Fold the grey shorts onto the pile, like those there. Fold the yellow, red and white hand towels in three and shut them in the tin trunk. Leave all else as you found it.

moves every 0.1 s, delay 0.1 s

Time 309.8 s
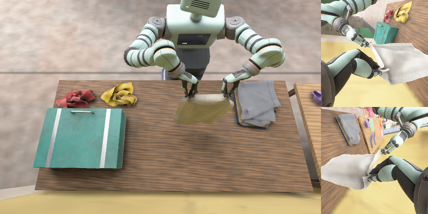C570 R521663322500585447600498497000t512533606i518545606m505546607e461675378 L561662321499582443600504505000t513470605i518458605m504456606e627676377

B499471500
B499479500
B499488500
hold
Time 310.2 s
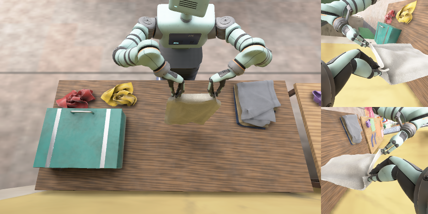C570 R511663322500585447600498497000t512533606i518545606m505546607e451675379 L552662322499582443600504505000t513470605i518458605m504456606e617676378

hold
hold
hold
hold
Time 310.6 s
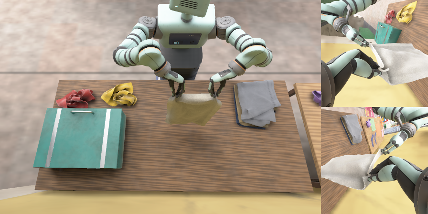C570 R513663322500585447600498497000t512533606i518545606m505546607e451675379 L553663322499582443600505505000t513470605i518458605m504456606e617676378

hold
hold
hold
hold
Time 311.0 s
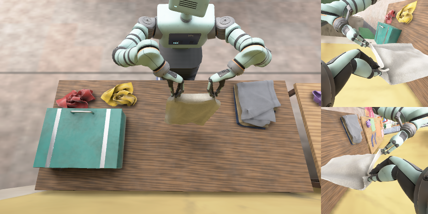C570 R512663322500585447600498497000t512533606i518545606m505546607e451675379 L552662322499582443600504505000t513470605i518458605m504456606e617676378

hold
hold
hold
hold
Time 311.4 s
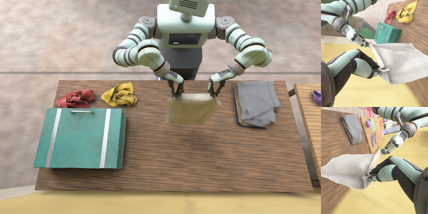C570 R512663322500585447600498497000t512533606i518545606m505546607e451675379 L553663322499582443600505505000t513470605i518458605m504456606e617676378

hold
hold
hold
hold
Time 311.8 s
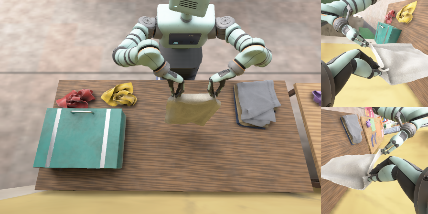C570 R512663322500585447600498497000t512533606i518545606m505546607e451675379 L553663322499582443600505505000t513470605i518458605m504456606e617676378

hold
hold
hold
hold
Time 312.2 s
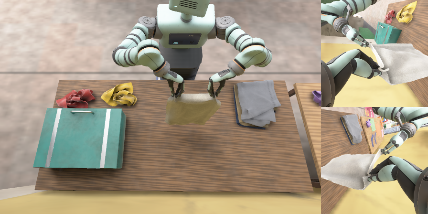C570 R512663322500585447600498497000t512533606i518545606m505546607e451675379 L553662322499582443600505505000t513470605i518458605m504456606e617676378

hold
hold
hold
hold
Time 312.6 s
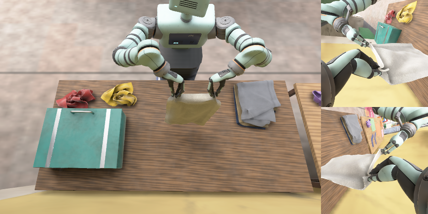C570 R512663322500585447600498497000t512533606i518545606m505546607e451675379 L553663322499582443600505505000t513470605i518458605m504456606e617676378

hold
hold
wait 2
R500499509501500500500 L500499509501500500500
R500500518503500500500 L500500518503500500500
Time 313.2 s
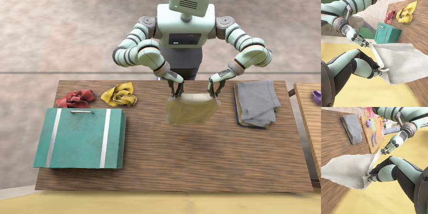C570 R512663323500585448600498497000t512533606i518545606m505546607e450675379 L553663323499583444600505505000t513470605i518458605m504456606e618676378

R500500526505500500500 L500500526504501499500
R500501530506500500500 L500501530505501499500
R500502531507500500500 L500502531506501499500
R500502531507500500500 L500502531506501500500
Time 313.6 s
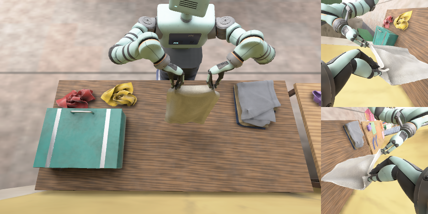C570 R512664336500589455600498496000t512533606i518545606m505546607e445674382 L553664335499586449600503504000t513470605i518458605m504456606e623675381

R500503531507500500500 L500503531506501500500
R500503531507500500500 L500504531506501499500
R499503531507500500500 L500504531506501499500
R499504531507500500500 L500503531506500499500
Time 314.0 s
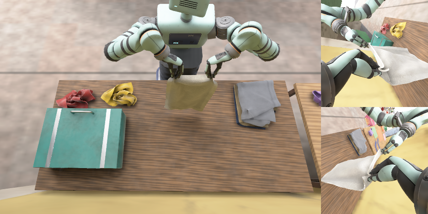C570 R512666349500593464600499496000t512533606i518545606m505546607e439673385 L553666349500590457600502503000t513470605i518458605m504456606e628673384

R500504531507500500500 L500503532506500500500
R500504532506499500500 L499504533506501500500
R500505535506499500500 L500505535506501500500
R500505537507500500500 L500505537507500500500
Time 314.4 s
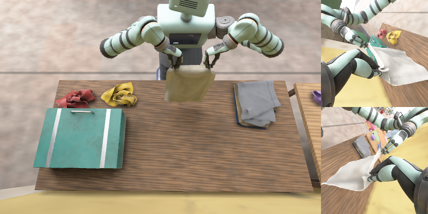C570 R512669363500596473600499496000t512533606i518545606m505546607e435672389 L553669363500593464600501503000t513470605i518458605m504456606e632671388

R500505538507500500500 L500505538507500500500
R500506538507500500500 L500506538507500500500
R500507535507500500500 L500507535507500500500
R500508530507500500500 L500508530507501500500
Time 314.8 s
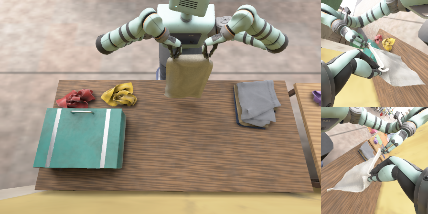C570 R512673380500598482600499496000t512533606i518545606m505546607e430670393 L553673379500597474600501503000t513470605i518458605m504456606e637669393

R500510523507499500500 L500510522507501500500
R500513515506499500500 L500513514506500500500
R500518505504500500500 L500518506504500500500
R500523498502500500500 L500523498502500500500
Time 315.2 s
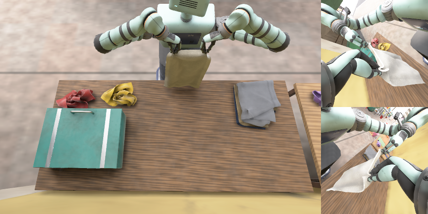C570 R512679386500600490600499496000t512533606i518545606m505546607e427673394 L553679386500598482600501503000t513470605i518458605m504457606e639672394

R500524492 L500524492
R500523487499500500500 L500523488
R500519482 L500519482498500500500
R500515478498500500500 L500515477
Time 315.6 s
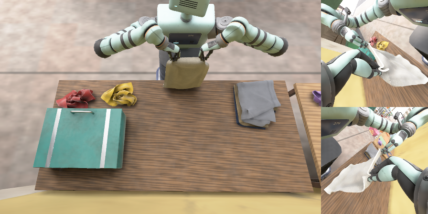C570 R512690380500600490600499496000t512533606i518545606m505546607e426680392 L553690380500598481600501503000t513470605i518458605m504457606e641679392

R500513474 L500513474498500500500
R500513472498500500500 L500513472497500500500
R500513471497500500500 L500513472e493518489
R500514473 L500514473498500500500
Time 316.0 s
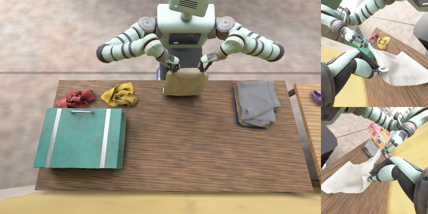C570 R512696367500599487600499496000t512533606i518545606m505546607e427687389 L553696367500598479600501503000t513470605i518458605m504457606e639686388

R500515475498500500500 L500515475498500500500
R500516477 L500516477498499500500
R500518479498501500500e507519492 L500518479498499500500
R501519479 L500519479
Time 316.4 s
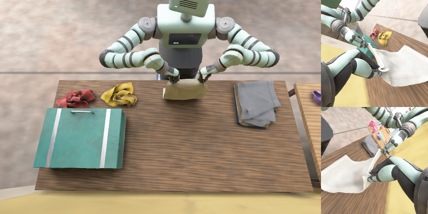C570 R512704356500599486600499496000t512533606i518545606m505546607e429694386 L553704356500597477600501503000t513470605i518458605m504456606e638693385

R500519479498500500500 L500519479
R500520480 L501520479498500500500
R500521480 L500521480
R500521481 L500521482
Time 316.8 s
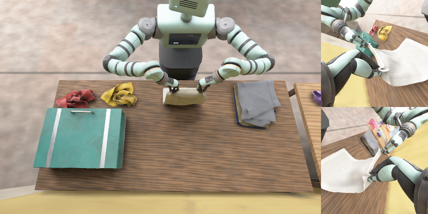C570 R512714346500599484600499496000t512533606i518545606m505546607e431701384 L553714346500597476600501503000t513470605i518458605m504456606e636701383

R500521483498500500500 L500520483499500500500
R500519485 L500519485
R500515489 L500515489
R500511492 L500510492498500499500
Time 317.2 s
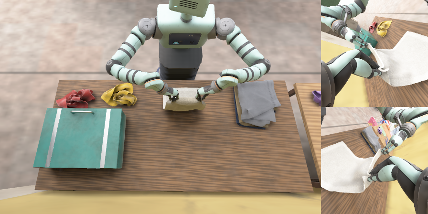C570 R512722340501599483600499496000t512533606i518545606m505546607e433707383 L553722340500597475600501503000t513470605i518458605m504456606e635706382

L500505496
R500500500
hold
hold
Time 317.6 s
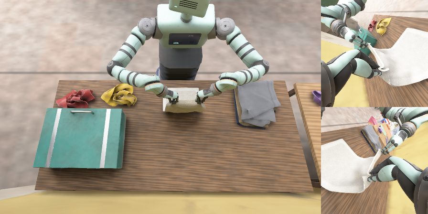C570 R512725338501599483600499496000t512533606i518545606m505546607e434709382 L553725338500597474600500503000t513470605i518458605m504456606e634708382

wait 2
L500499501
hold
L500499501
hold
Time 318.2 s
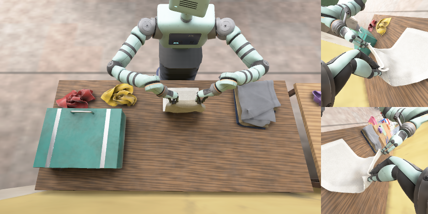C570 R512725338501599483600499496000t512533606i518545606m505546607e434709382 L553725338500596474600500503000t513470605i518458605m504456606e634708382

hold
L500498501
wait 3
R501500496 L500500496
R501501490499500501500 L501501490499500500500
